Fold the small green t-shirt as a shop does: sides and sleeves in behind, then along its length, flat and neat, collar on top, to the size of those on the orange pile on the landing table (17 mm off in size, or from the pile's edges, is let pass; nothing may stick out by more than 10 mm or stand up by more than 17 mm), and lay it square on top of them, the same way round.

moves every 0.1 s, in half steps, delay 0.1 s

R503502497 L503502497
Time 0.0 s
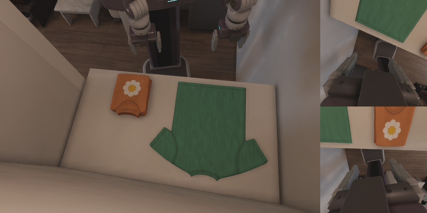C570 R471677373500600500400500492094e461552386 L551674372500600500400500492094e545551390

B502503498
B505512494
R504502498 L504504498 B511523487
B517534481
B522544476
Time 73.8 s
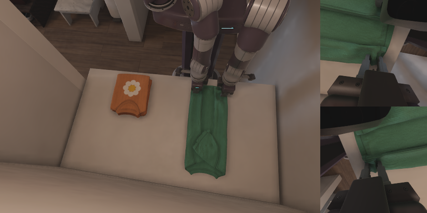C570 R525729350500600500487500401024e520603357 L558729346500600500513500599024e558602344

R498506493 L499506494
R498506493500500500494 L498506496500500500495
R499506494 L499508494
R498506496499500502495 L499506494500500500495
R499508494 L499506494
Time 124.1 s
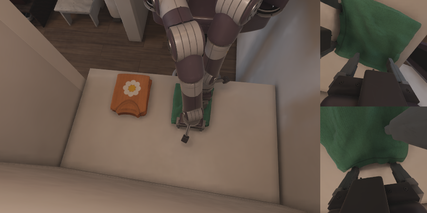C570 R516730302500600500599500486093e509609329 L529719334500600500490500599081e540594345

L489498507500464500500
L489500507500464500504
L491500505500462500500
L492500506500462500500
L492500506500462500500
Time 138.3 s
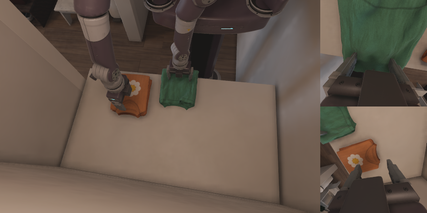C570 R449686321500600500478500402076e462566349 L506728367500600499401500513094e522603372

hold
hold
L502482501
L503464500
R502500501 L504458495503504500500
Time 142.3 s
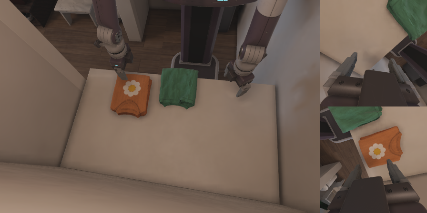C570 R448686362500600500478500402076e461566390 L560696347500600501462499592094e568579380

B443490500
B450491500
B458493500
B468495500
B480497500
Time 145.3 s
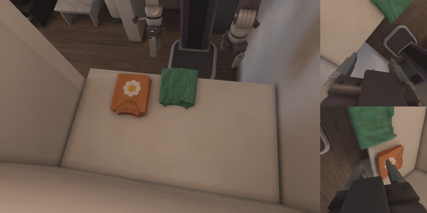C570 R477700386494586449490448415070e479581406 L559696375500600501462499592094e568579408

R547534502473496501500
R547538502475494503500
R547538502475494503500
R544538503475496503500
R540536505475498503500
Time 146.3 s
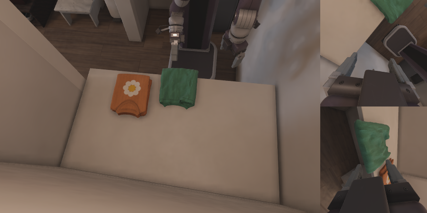C570 R499719386492553416496415447070e511621414 L559696375500600501462499592094e568579408

R526532503482504503500
R522530502483504502500
R516528503483504502500
R513526497486502501500
R509526492486500501500
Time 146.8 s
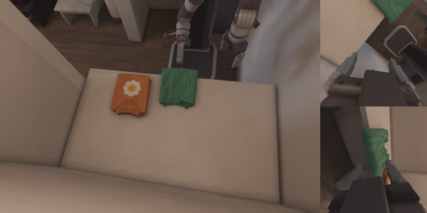C570 R505726386488538408495407463070e523637426 L559696375500600501462499592094e568579408

R504524485489500501500
R503520484492500501500
R502512488494500501500
hold
hold
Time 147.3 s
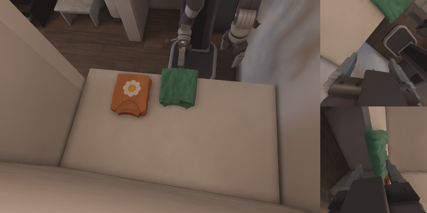C570 R506731383487530405496404471070e522647428 L559696375500600501462499592094e568579408

hold
R500502497497500500500
R498500490497500500497
R497500485496500499500
R497500485494500501500
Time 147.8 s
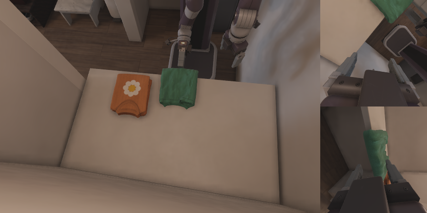C570 R506731381488528405496404472067e521647427 L559696375500600501462499592094e568579408

R496498483493500502500
R497496482494500501496
R498498480494498501500
R497500482494500501495
R497500482
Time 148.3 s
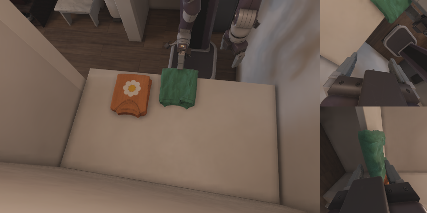C570 R506730376488523403497403477058e518649425 L559696375500600501462499592094e568579408

R497498482497500500500
R499498486
R498500490497500500496
R499500494
R500500500500500500496
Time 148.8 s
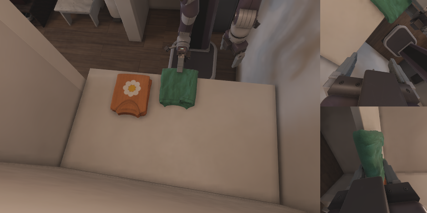C570 R505730372487520403497402480054e516650423 L559696375500600501462499592094e568579408

hold
R499500502500500500496
R500500500
R500502500500500500496
hold
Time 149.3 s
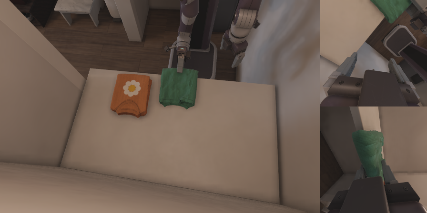C570 R505729372487521403497402480042e516649423 L559696375500600501462499592094e568579408

R499500502500500500496
hold
R500502503500500500496
hold
R500500500500500500496
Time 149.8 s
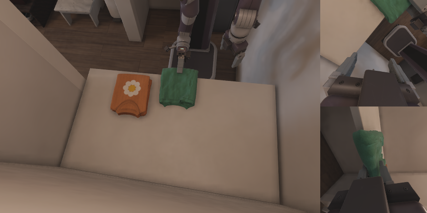C570 R505729372487521403497402479034e516649423 L559696375500600501462499592094e568579408

R500500500
R499502502500500500496
hold
R500500500500500500497
hold
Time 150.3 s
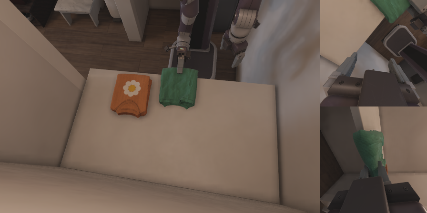C570 R505729372487521403497402479023e516649423 L559696375500600501462499592094e568579408

hold
R500502503498500499496
hold
R499502502500500500496
hold
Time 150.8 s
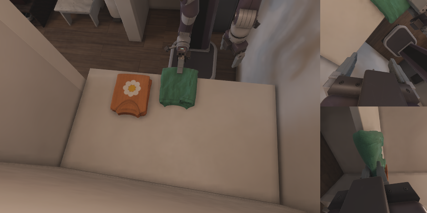C570 R505729372488520403497402480016e516650423 L559696375500600501462499592094e568579408

hold
R502500501500500500496
hold
R499502502500500500497
R499502502
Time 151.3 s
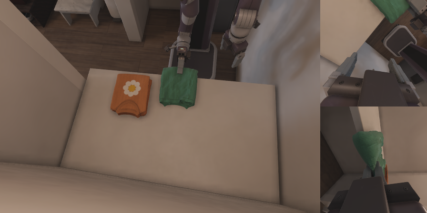C570 R505729372487521403497402479011e516649423 L559696375500600501462499592094e568579408

R499500502500500500497
hold
hold
R502502501
hold
hold
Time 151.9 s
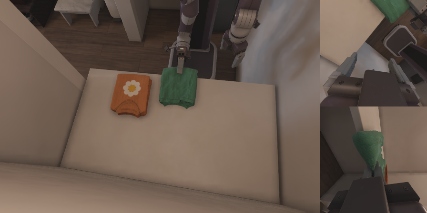C570 R505729372487521403497402479010e516649423 L559696375500600501462499592094e568579408

hold
hold
R499494502503498500500
R499488502508498499500
R500484500511498499500
R500480500511498499500
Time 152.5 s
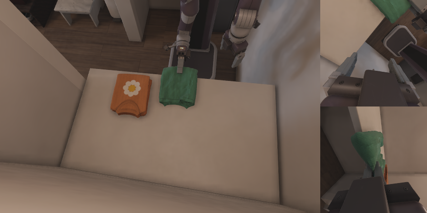C570 R505727372489526404497403474010e516644421 L559696375500600501462499592094e568579408

R497478500513498500500
R498476499514496499500
R498474499517496498500
R498470499517496498500
R500468497517496498500
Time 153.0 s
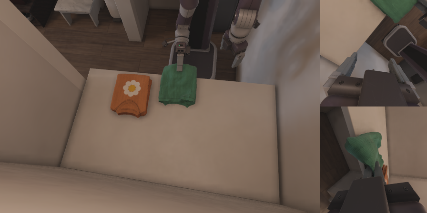C570 R505721372492538408497407462010e514633417 L559696375500600501462499592094e568579408

R500470497518496500500
R500468497518494500500
R500466497518492500500
R498464496518490500500
R498464496518490500500
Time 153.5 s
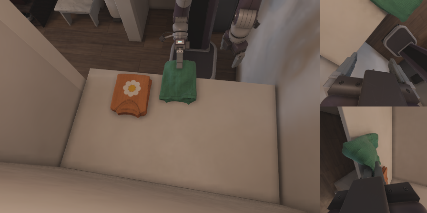C570 R505711371497553415499415447010e510615413 L559696375500600501462499592094e568579408

R499464494520490501500
R501464493520490501500
R498464493518490500500
R498466493518492500500
R499468494520492501500
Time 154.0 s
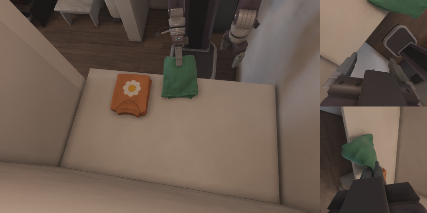C570 R504702369504567426505426433010e503596412 L559696375500600501462499592094e568579408

R499470494519492502500
R498470496519494502500
R499472494517496501500
R499476494516496503500
R499478494516494503500
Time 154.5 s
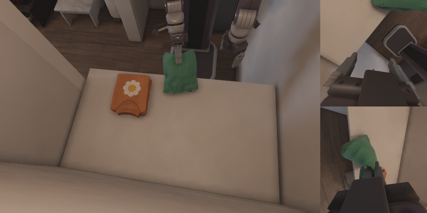C570 R504693367507579439510439422010e498581415 L559696375500600501462499592094e568579408

R499480494514494501500
R498482496513496500500
R500484497510498500500
R500486497509498502497
hold
